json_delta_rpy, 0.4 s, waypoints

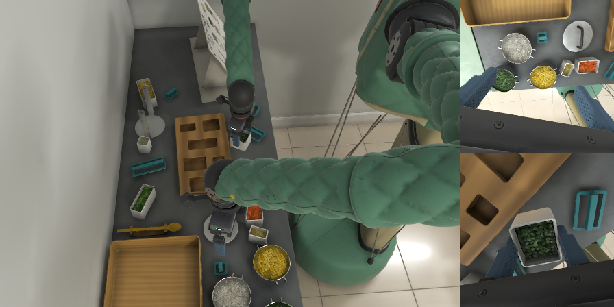R 501 148 896, 0 0 -100, -20 -98 0, 54. L 432 606 1126, 0 0 -100, 0 -100 0, 110. Base. Camera 317 1024 2017, 14 -57 -81, -97 -24 -1

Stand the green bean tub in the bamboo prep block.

{"right": {"position": {"x": 60.4, "y": -37.1, "z": 15.2}, "rotation": {"roll": 0.0, "pitch": 0.2, "yaw": 15.1}, "grip": 0.43}, "left": {"position": {"x": 0.1, "y": -0.3, "z": 0.0}}, "base": {"forward": 0.0, "left": 0.2, "turn_left": 0.0}}
